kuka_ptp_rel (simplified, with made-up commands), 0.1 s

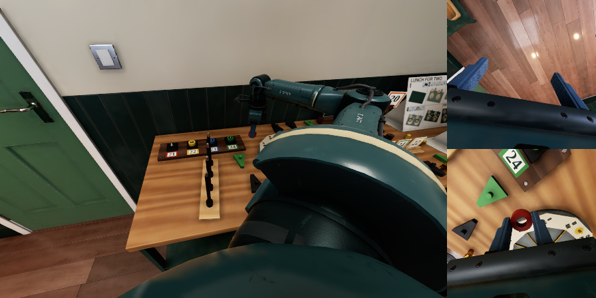R joints 90 99 -92 90 -90 88 -30, 318 -601 121, 0 1 -100, 38 -93 0, 35. L joints -29 79 54 122 94 -116 32, 291 438 221, 0 0 -100, -12 99 0, 110. Torso joints 365. Base. Head -53 40. Camera 80 -68 503, 46 -61 -64, -80 -60 0

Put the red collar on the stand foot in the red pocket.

R: PTP_REL {A1 -0.35, A2 -4.19, A3 0.75, A4 -1.67, A5 -0.25, A6 0.44, A7 -0.10}
R: GRIP(22.2)
L: PTP_REL {A1 -0.01, A2 0.05, A3 -0.04, A4 -0.03, A5 0.01, A6 0.04, A7 0.01}
